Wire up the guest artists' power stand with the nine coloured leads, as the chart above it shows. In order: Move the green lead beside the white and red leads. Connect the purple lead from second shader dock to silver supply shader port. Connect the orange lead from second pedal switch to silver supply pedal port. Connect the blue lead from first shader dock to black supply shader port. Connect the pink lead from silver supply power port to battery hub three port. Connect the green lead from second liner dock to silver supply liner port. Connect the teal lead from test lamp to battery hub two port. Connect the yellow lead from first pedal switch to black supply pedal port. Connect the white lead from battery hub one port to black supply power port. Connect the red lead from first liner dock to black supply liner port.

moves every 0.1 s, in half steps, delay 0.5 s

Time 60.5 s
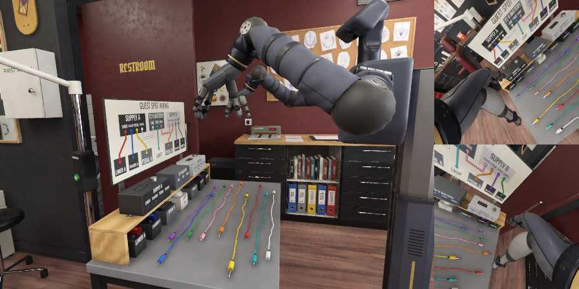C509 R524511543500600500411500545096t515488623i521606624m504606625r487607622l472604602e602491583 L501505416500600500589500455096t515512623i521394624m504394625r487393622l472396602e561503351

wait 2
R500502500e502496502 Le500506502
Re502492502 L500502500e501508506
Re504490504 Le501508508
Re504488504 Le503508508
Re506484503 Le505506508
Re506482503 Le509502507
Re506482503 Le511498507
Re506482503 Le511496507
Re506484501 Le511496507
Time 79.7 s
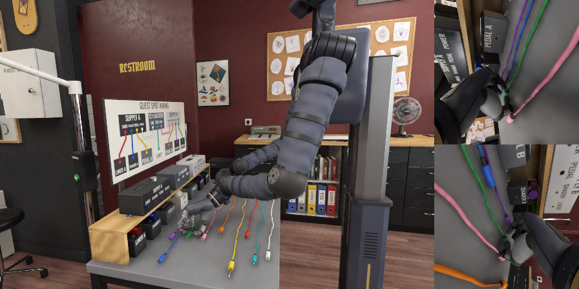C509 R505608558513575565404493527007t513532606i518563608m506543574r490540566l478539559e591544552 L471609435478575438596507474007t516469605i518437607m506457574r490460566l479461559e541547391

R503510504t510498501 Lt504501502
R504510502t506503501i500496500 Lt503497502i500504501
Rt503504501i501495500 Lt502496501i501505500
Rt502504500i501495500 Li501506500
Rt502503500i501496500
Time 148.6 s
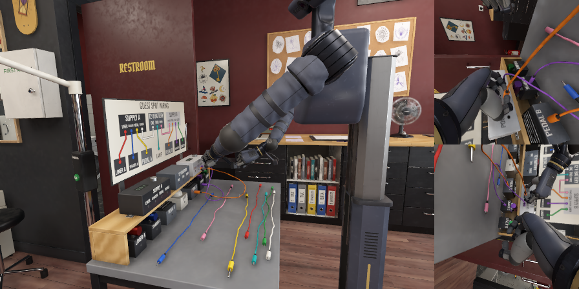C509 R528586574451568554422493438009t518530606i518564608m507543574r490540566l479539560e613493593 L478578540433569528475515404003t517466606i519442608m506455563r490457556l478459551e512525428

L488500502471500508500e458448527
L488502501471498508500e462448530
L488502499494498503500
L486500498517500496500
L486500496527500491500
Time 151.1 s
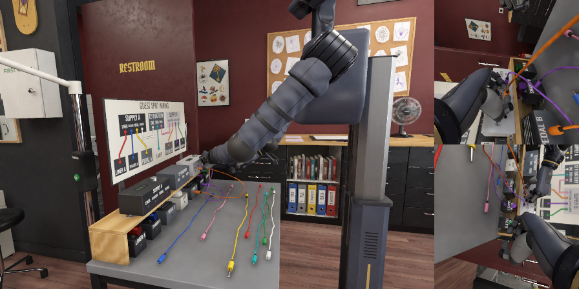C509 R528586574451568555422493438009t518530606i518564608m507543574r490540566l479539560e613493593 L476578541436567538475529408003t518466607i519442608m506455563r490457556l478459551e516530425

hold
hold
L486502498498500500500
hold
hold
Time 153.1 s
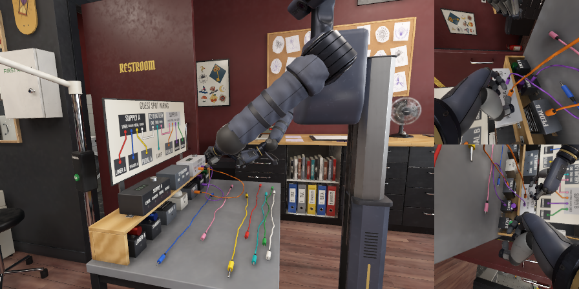C509 R528587574451568554422493438009t518530606i518564608m507543574r490540566l479539560e613493593 L485572531430570517487512402008t518470606i518437608m506457570r490459561l478460555e510527420

R496498485500506500500t499500500i500500501m500501501r500500501l499500500 L479508393500464498500t499500500e520514436
R483494460500516502500t500500501i500500501r500500501l500500501 L479508393500464498500e518508440
R468492434500526502500l500500501 L477508394498464498500e517506442
R459490412500532500500 L475508394498464500500e519504444
R456490404500536498500 L477510394498464498500e521500446
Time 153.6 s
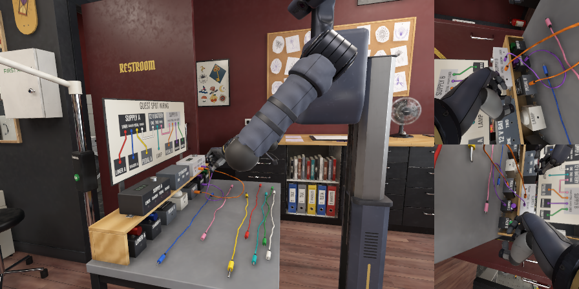C509 R528587574451568555421493439008t518531606i518563607m507543573r490540565l479539559e613493593 L485571504430572495519511403008t518470606i518437608m506456574r490460566l479461560e516533402

R456490400500538498500 L475512396500464498500e521498448
R456488400502540500500i500500499e433616423 L472516398500464498500e518496452
R456488402502540500500 L470524400498464498500e517496458
R456488402500538500500 L466530403498464498500e517496464
R456488402500538500500 L463536405498464498500e516496468
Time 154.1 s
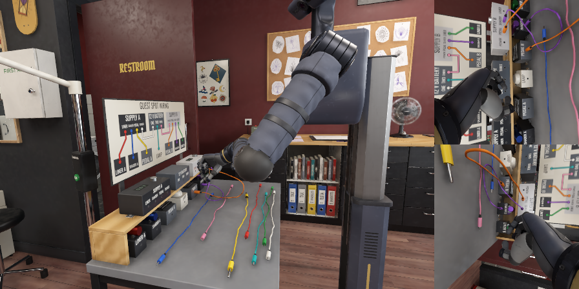C509 R520585557465568564409492459008t518531607i518563608m507544575r490540566l478539560e606511586 L479573474437573473550511414008t517469606i518437608m506456574r490460566l479461560e521535386

R456488404500538500500 L461538405500464498500e514496469
R456488402500538500500 L461538405500464498500e511496473
R456488404502538500500 L461538405498464498500e511494477
R457488408500532500500 L463536405498466498500e508494481
R464490419500524500500 L463538405500466498500e506494483
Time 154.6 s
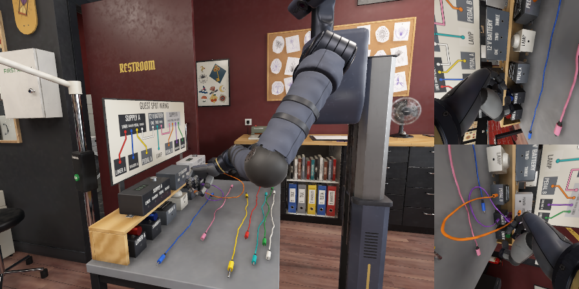C509 R510582531490568572400493493008t518530607i518563607m507544575r490540566l478539560e587539561 L471580447451574454575509435008t517469606i518437608m506456574r490460566l479461560e526533374

R478494447500514500500 L463542407500470498500
R489496474 L464544413500476500500
L472544430500486500500
L478540447
L486526468
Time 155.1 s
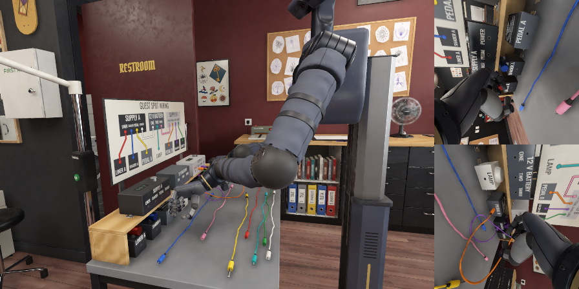C509 R499579504514568572403493525008t518530607i518563607m507544575r490540566l478539560e568547528 L461592418472575441593508465008t517469606i518437608m506456574r490460566l479461560e528532368

L494512485
L499504496500500500500
hold
hold
hold
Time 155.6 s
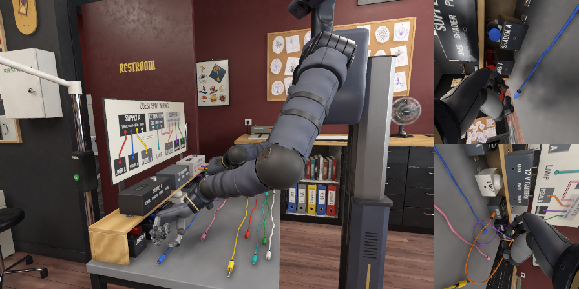C509 R498578503514568572404493526008t518530607i518563607m507544575r490540566l478539560e566547524 L455601404478575438596507474008t517469606i518437608m506456574r490460566l479461560e530531365

hold
hold
R502500502 L500500504 B500500501
R501500504500502500500 L497498506 B500500504
R501500506 L497498508500502500500 B500500508
R501500506500502500500 L497500508 B500500511
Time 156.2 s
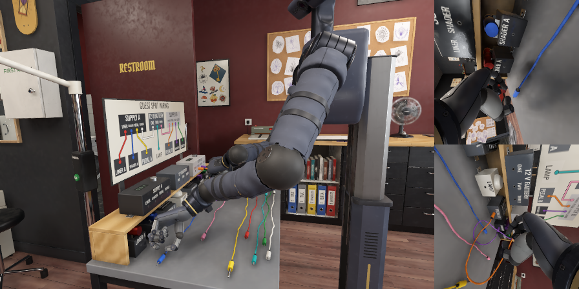C509 R498579503514568572404493526008t518530607i518563607m507544575r490540566l478539560e566547524 L455602403478575438596507474008t517469606i518437608m506456574r490460566l479461560e530531365

R505500509500502500500 L496500512500502500500 B500500513
R506500511500504500500 L493500517500504500500 B500500515
R507500517500504500500 L492500525500506500500 B500500518
R509500520500506500500 L491500529500506500500 B500500520
R510500522500506500500 L490500533500506500500 B500500521
R511500525500508500500 L487500536500506500500e484502521 B500500522
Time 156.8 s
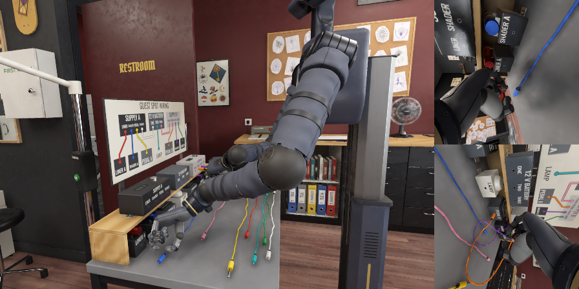C509 R497579502514568572403493525008t518530607i518563607m507544575r490540566l478539560e565547524 L455602401479575438597507475008t517469606i518437608m506456574r490460566l479461560e532532365

R512498529500508500500 L485498540500508500500 B500500523
R511500531500508500500 L484498542500508500500 B500500524
R513500532500508500500 L485500544500510500500 B500500523
R514500533500510500500 L484500543500510500500 B500500523
R514500531500510500500 L485500544500508500500 B500500522
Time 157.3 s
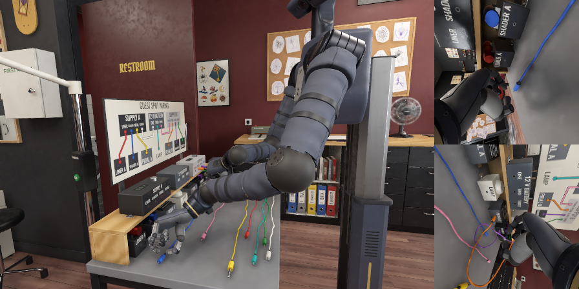C509 R497579499512568572403493523008t518530607i518563607m507544575r490540566l478539560e562547524 L457602398480575437597507477008t517469606i518437608m506456574r490460566l479461560e536533365

R513500531500508500500 L485500543502508501500 B500500521
R511500531500508500500 L484500543500508500500 B500500519
R511500529503508499500e517504512 L486500542499508502500 B500500518
R511500527503508499500e519504507 L487498538499508502500 B500500515
R511500523500506500500e516504508 L488498532500508500500 B500500513
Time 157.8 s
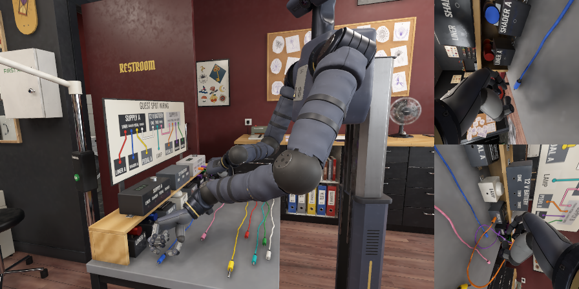C509 R496579499512568572403493522008t518530607i518563607m507544575r490540566l478539560e559548525 L457602397480575437597507478008t517469606i518437608m506456574r490460566l479461560e540534366

R509500521500506500500e514502509 L489500530500506500500 B500500510
R508500518500506500500 L492502527500506500500 B500500507
R506498517 L492500520 B500500504
R506500513500504500500 L495498517500504500500
R505500509 L497498514
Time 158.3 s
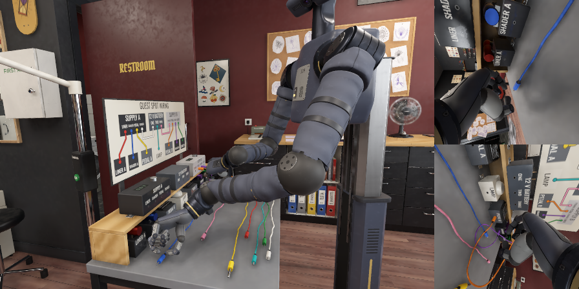C509 R497579500512568572403493523008t518530607i518563607m507544575r490540566l478539560e559549526 L456601398479575437597507477008t517469606i518437608m506456574r490460566l479461560e542535369

R502500505 L496500509
R501500503
L499500502
R501500503 L501500503
hold
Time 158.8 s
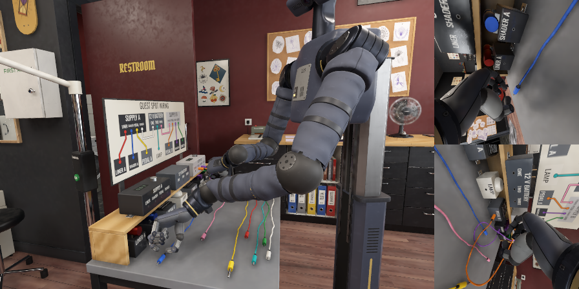C509 R498579502514568572404493525008t518530607i518563607m507544575r490540566l478539560e559549528 L455601402478575438596507474008t517469606i518437608m506456574r490460566l479461560e541536371

hold
R501500498 L501500498
hold
R500500500 L500500500
L501508503
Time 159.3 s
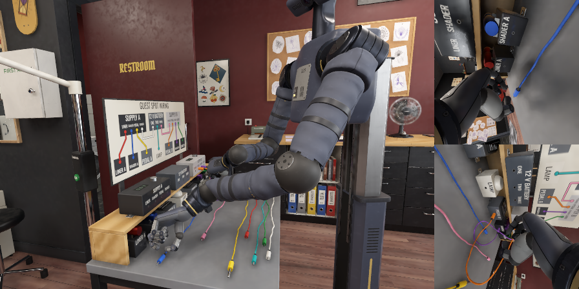C509 R498579503514568572404493525008t518530607i518563607m507544575r490540566l478539560e560549528 L455602403478575438596507474008t517469606i518437608m506456574r490460566l479461560e541536372

L500518504
L500528504
L499532502500498500500
L500528500
L499520502
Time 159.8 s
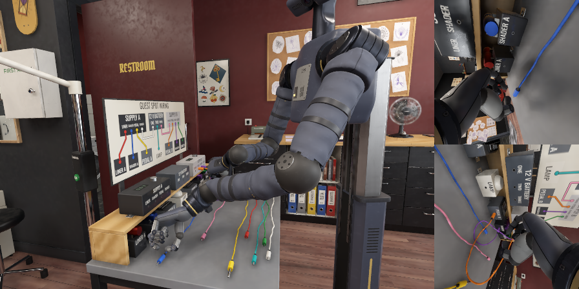C509 R498579503514568572404493525008t518530607i518563607m507544575r490540566l478539560e560549528 L455602403478575438596507474008t517469606i518437608m506456574r490460566l479461560e541536372

L500510500
Li499500500
Lt502500501
Lt502498501i500503500
Lt502496501i501505500
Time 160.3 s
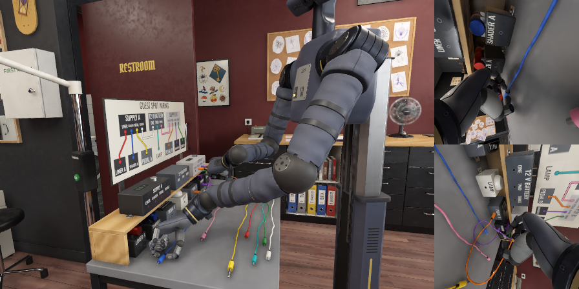C509 R498579503514568572404493525008t518530607i518563607m507544575r490540566l478539560e560549528 L455609403478575437597507475008t516469606i518437608m506456574r490460566l479461560e541538377

L501506498i501505500
Lt502497500i501505500
L501508498501500498500t501498500
Lt501499500
Lt501496497i501507496m500500499r500500499l500500499
Lt503487492i503514491m500500497r500500497l500500497
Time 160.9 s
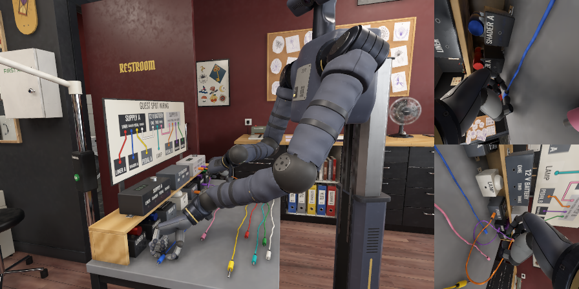C509 R498579503514568572404493525008t518530607i518563607m507544575r490540566l478539560e560549528 L455609404478575437597507475003t516466606i518440608m506456574r490460566l479461560e541538377

Lt503482489i504518488l501500497
L504506500t503483490i504517489m500500497r500500497
Lm500500497r500500497l501499498
Lt503484491i504517490m500500497l501500498
Lt503485492m500500497r500500497l500500498
Lt502486492i503516491m500500497l500500498
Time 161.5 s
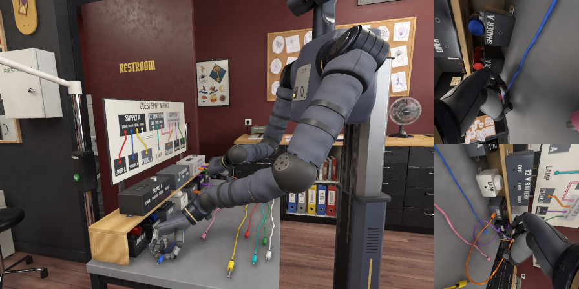C509 R498579503514568572404493525008t518530607i518563607m507544575r490540566l478539560e560549528 L455609403478575438597507475001t517465605i518442607m506456572r490460564l478461558e541538377

R489512495497500501500e505504489 L503502499i503515491m500500497r500499497l500500498
R477528488e503506477 L503494499t502487493i503514492m500500497l500499498
R461546480493500501500 L501484492t502488493r500499498
R444558473490500503500 L496472483497500501500t502491495i502511494m500499498r500499498l500499499
R437564468490500504500 L490468466t501495498i501506497l500499499
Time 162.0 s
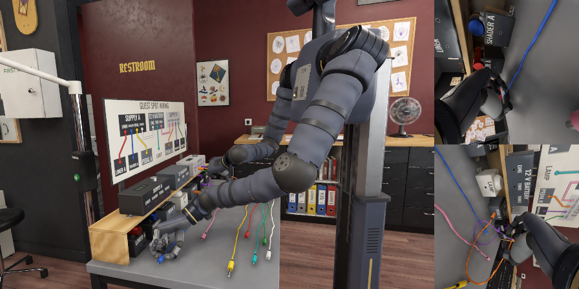C509 R498579503514568572404493525008t518530607i518563607m507544575r490540566l478539560e560549528 L455609404478575438597507475001t517465606i519442608m506456566r490460559l479460554e541538377

R439562469490500503500 L486470451496500500500t501496498i501505497m500499499r500499499l500499499
R453554477492500503500 L482478434493500501500r499498499
R471546486 L480486432495502502500e498478462
R490532494497498501500 L481492430495500502500e497478464
R496514498497498501500 L481496430495500502500
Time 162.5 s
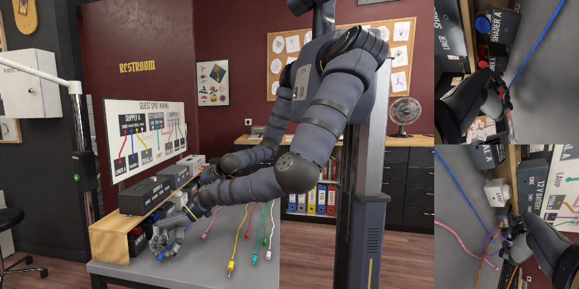C509 R487591497513572568404493526008t518530607i518563607m507544575r490540566l478539560e556549519 L454604400478575437597507475001t517465606i519443608m506455563r490459556l478459552e541536372

L481500430493500501500
L482500428493500501500
L485500442
R500502500 L488500456497500501500
L495500476
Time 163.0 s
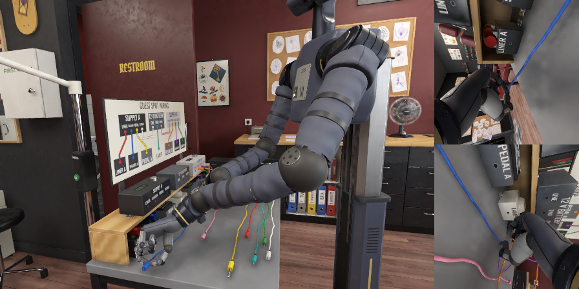C509 R480602493512575565404493526008t518530607i518563607m507544575r490540566l478539560e552548512 L449600382477571433596507474002t517466606i519443608m506455563r490457556l478458551e541532363

hold
L500500500
hold
hold
R497504497
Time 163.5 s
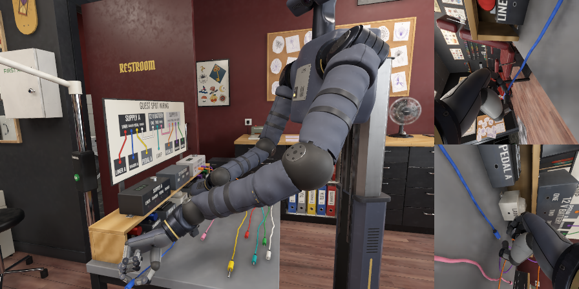C509 R480602493512575565404493526008t518530607i518563607m507544575r490540566l478539560e552548512 L445600368477568431596507474002t517466606i519443608m506455563r490457556l478458551e541529359

R493508495
R490516494500498500500
R490524492
R494526493500498500500
R497524497
R500520500
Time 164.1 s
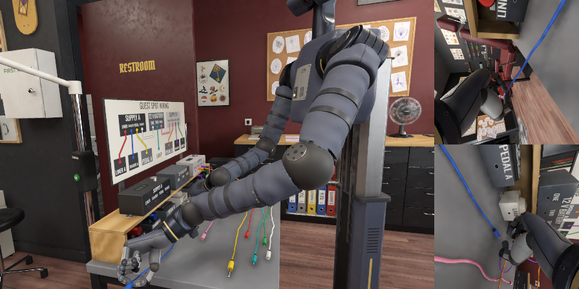C509 R479602493512575565404493526008t518530607i518563607m507544575r490540566l478539560e552548511 L445600368476568431596507474002t517466606i519443608m506455563r490457556l478458551e541529359

R500514500
hold
Rt501500500
Rt502502500i500498500
Rt501505500i500496500
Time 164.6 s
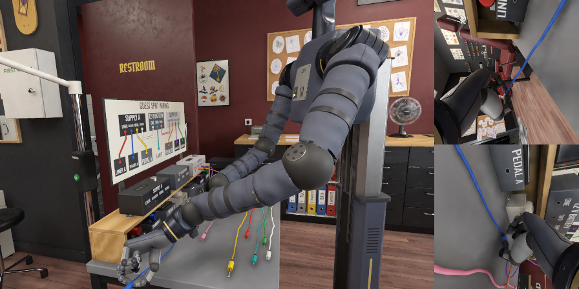C509 R477609492511575565403493525008t517531607i518563607m507544575r490540566l478539560e550547508 L445600368476568431596507474002t517466606i519443608m506455563r490457556l478458551e541529359

Ri500495500
Ri500495500
hold
R501504503t502503498i501494497m500500499r500500499l500500499
Rt503513492i503487491m500500497r500500497l501500497
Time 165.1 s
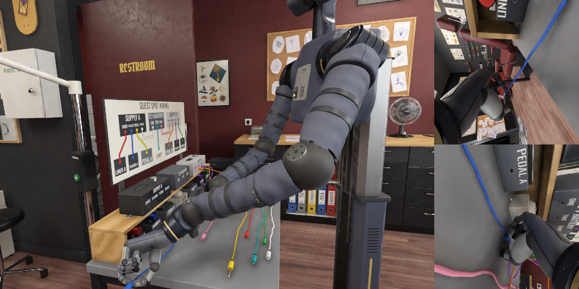C509 R477609491511575565403493525004t516533606i518561608m507544575r490540566l478539560e550547508 L445600368476568431596507474002t517466606i519443608m506455563r490457556l478458551e541529359

Rt504520487i505481486
Rt503518489i504482488m500500497r500500497l501501497
Rt503519489i504481488m500500497r500500497l501500497
Rt503517490i504482489m500500497r500500497l500500498
Rt503516491i504483490m500500497r500500497l500500498
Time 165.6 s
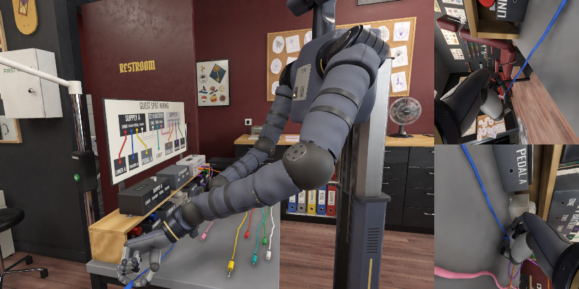C509 R477609492511575565403493525001t517535605i518558607m507544573r490540565l479539559e550547508 L445600368476568431596507474002t517466606i519443608m506455563r490457556l478458551e541529359

Rt503515491i503484490m500500497r500500497l500500498
Rt503514492i503486491m500500497l500501498
R502498501t503513493i503486492m500500497r499501498l500501498
R504490500t502512493i502487492m500500497 L500500500
R516474493t502512494i503488493r500501499l500501499 L516496498
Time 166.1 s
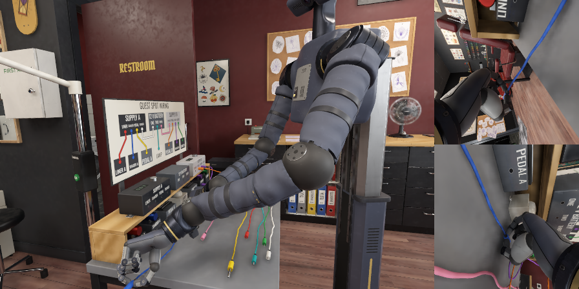C509 R477609491511575565403493525001t517535606i518558608m507544568r491540560l479539555e550547508 L445600368476568431596507474002t517466606i519443608m506455563r490457556l478458551e541529359

R533462488t501507496i500492495m500501498r500501499l500501499 L537492494
R558456479t501503498i495496497l500501499e531512519 L567486489
R580456472t502504498i495495497r500501499 L591484483e556484437
R595466470t502506497i500493496r500501499 L602486477t499495497i501506497
R601478470t501508496r500502499 L606490474t499493497
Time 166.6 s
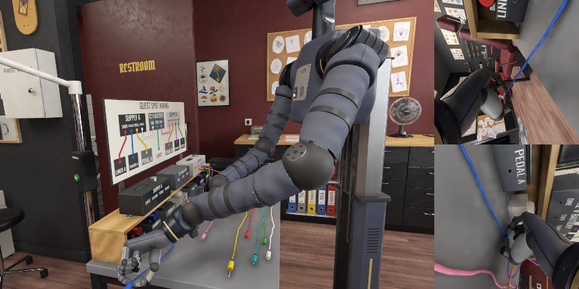C509 R478607491511575565403493525000t517536605i524557608m507544564r490541557l479541552e551548509 L446600368477568431596507474002t517466606i519443608m506455563r490457556l478458551e542529358

R603488471t501509495i501492495 L604492473t500492496i501508496
R605494471t501510495i501491495 L604494473t501491496i502509495
R605494471 L605494471t501491495i502510494e556464452
R603494471e584506480 L604494473t501490495e550460456
R590492470500496500500e596502470 L585494483498504499500
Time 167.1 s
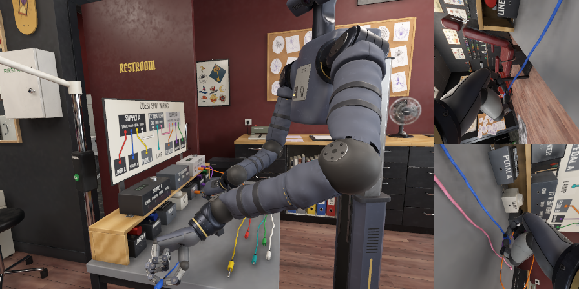C509 R502597483511576565403493525002t517535606i519557608m507545562r490543556l478542551e564552513 L472597362476568431596507474002t516465606i518443608m506455563r490457556l478458551e558526343

R576490473501492498500e591498472 L562496495498508499500t502491495
R537482478503482499500t501506497i501494497e551498491 L527494520498518499500t502492496i502509495
R498476484504472500500t501504498i501496498 L495494543499528497500t501495498i501506497
R473472487504466500500 L477494557499534497500t501497498i501504497
R466472488504464500500 L472492562498536499500
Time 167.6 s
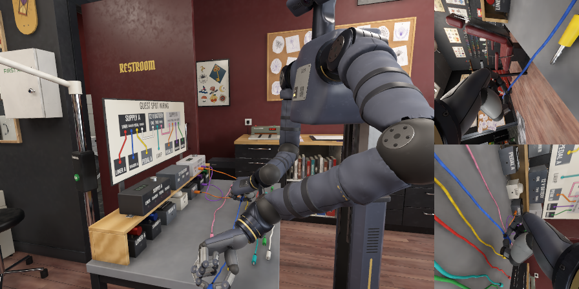C509 R526595476510576565403493524002t517535606i518557608m507545562r490543556l478542551e584554509 L496595357475568431596507473002t516465606i518443608m506455563r490457556l478458551e572516331

R467470486503462499500 L474492563498538499500
R469470485502462501500t500506498i500495498 L477492562498538499500t500496498i501505497
R469470487502462501500i501495498 L478492560500538500500t500494497i501507496
R466470488504462500500 L475490561501538498500t501492497i502508496
R466470488504464500500 L475492561499538497500t501491496i502510495
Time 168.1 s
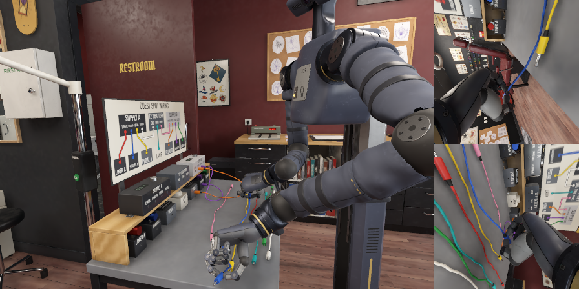C509 R526589471494573568400493499002t518534606i519557608m507545562r490543556l478542551e588554512 L495593368459567438586506450002t517465606i519443608m506455563r490457556l478458551e573515330

R466470488502464501500t501506497i501494497 L475492561498538499500t501492496i501508495
R466472488502462501500e462492541 L474494558500536500500i501509495e470496505
R465472490503462499500 L474496558501536498500t502491495i502510494
R463472489503464499500t501507497i501493496 L474498558499538497500t502490495
R463474491503464499500t501506497i501494497 L474500558498538499500
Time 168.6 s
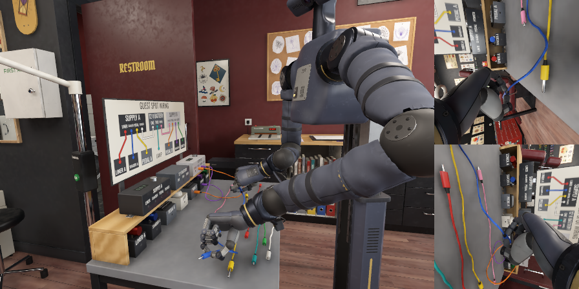C509 R515580467469571563408494461002t517535606i519557608m507545562r490543556l478542551e582553521 L487591387440567457561503421001t516465606i519443608m506455563r490457556l478458551e568515331

R463474491502462501500i501493496 L474500558500538500500t501491496
R463472489502462501500t501508496i501492496 L475500561501538498500i500509494
R463474491503464499500i501491495 L473498560499536497500t502492496
R462476493503464499500t501510495 L471500560498536499500
R458484498504462502500e447466550 L470502557498538499500
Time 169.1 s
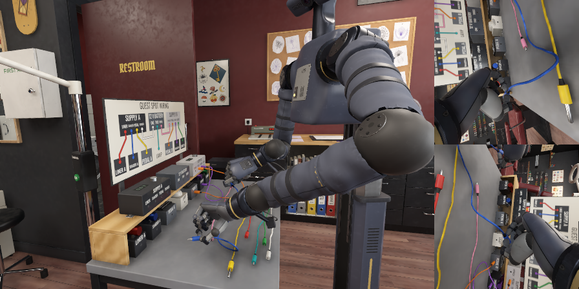C509 R506573464451570552424496435002t517535606i519557608m507545562r490543556l478542551e572551530 L481590401430567476534502406001t516465606i520443608m506455563r490457556l478458551e560515333

R456492502502462501500 L469504554499538497500
R456500508503464499500 L461508549499536497500
R452504511503468499500 L454514544501534498500t501492496i502508495
R451506510501478498500 L450518538501524498500t501493497
R451506508500488500500 L448520537500514500500t501494497i501506496
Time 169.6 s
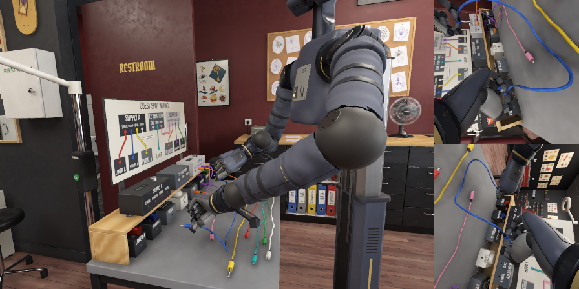C509 R494566461434568533454498411001t517535606i518557608m507545562r490543556l478542551e559545542 L472591420426567503496500400002t517465606i519443608m506455563r490457556l478458551e545513339

R455506510t501507496i502493496 L450516532500508500500t500497499i499504498
R458506509t500503498i501496498 L454514527
R467506508m500500501 L463510517
R481504505r499500501 L475506509
R492502503 L486502503
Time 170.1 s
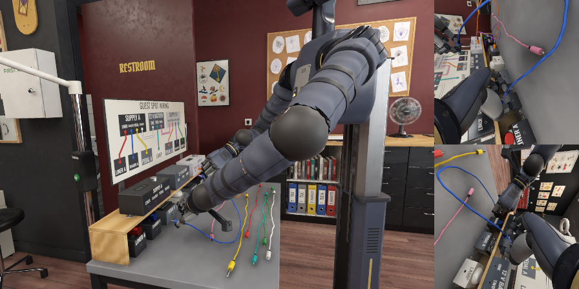C509 R481568463429568520473500404001t517535606i518557608m507545562r490543556l478542551e549535551 L460595432429568519474500404002t517465606i519443608m506455563r490457556l478458551e531513352

hold
hold
R500498500 L500506500497500497500
L498514499497500492500
L496522500497500486500
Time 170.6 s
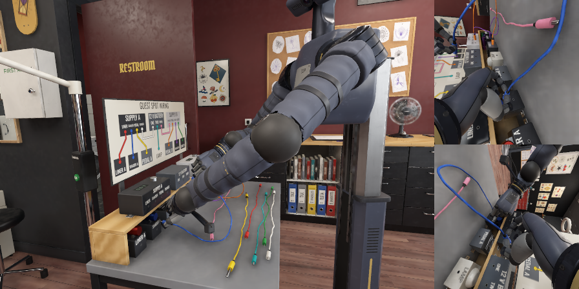C509 R475569464429568520473500404001t517535606i519557608m507545563r490543556l478542551e546534551 L452597435430568520473500404002t517466606i518443608m506455563r490457556l478458551e526516361

L496528500494500482500
L493524501495500485500
L491514501497500490500t500495498i501505497m500500501r500500501l501500501
L490508503t501491496i502508495
L488500504499500497500t501489494i502510493
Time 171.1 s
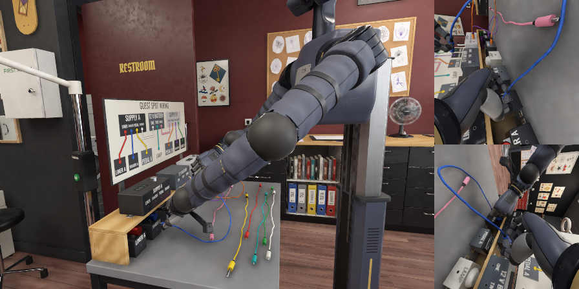C509 R475569464429568520473500404002t517535606i519557608m507545563r489543557l478542551e546533551 L452600435434572519473500404002t517466606i518443608m506455563r490457556l478458551e524515364

L490498504
L490498503t501488494i502512493r500500499l500500499
Lt502485492i503514492m500500499
Lt502483491i503516490
Lt502481489i501517489
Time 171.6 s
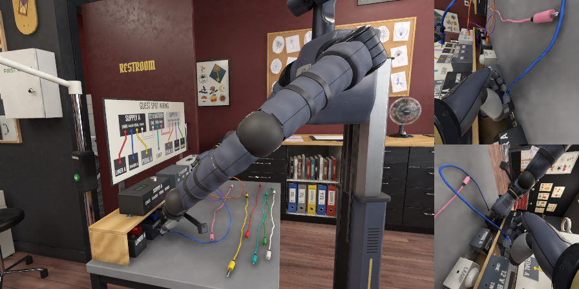C509 R475569464429568520473500404002t517534606i519557608m507545563r489543557l478542551e546533551 L450604435440578517473500404002t517466606i518443608m506455563r490457557l478458552e520515371

Lt503478486i504520486
Lt503476484i505521484
Lt504475483i505522483
L493498501
L488498502
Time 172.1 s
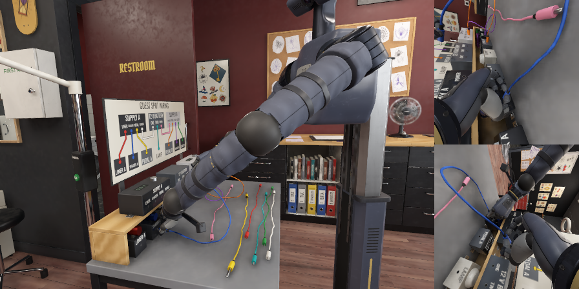C509 R475569464429568520473500404002t517534606i519557608m507545563r489543557l478542551e546533551 L449604436440578517473500404002t517466607i519443608m506455563r490457556l478458551e520515371

L481496503497500501500
L483498504488500504500
L488496504475500507500
L488498502470498509500
L488498502473498508500
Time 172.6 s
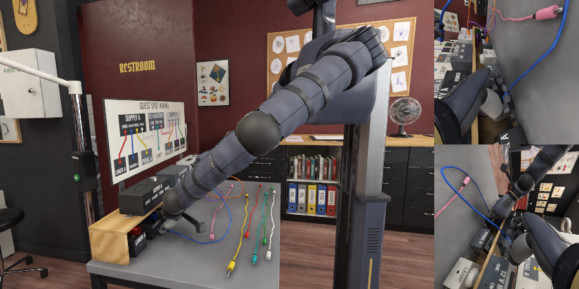C509 R475569464429568520473500404002t517534606i519557608m507545563r489543557l478542551e546533551 L449604436440578517473500404002t517466607i519443608m506455563r490457556l478458551e520515372

L488498502495500502500
L487496499519500497500t502474481i505521484
L487498495531498493500
L487498495531498493500
L486498497508500501500
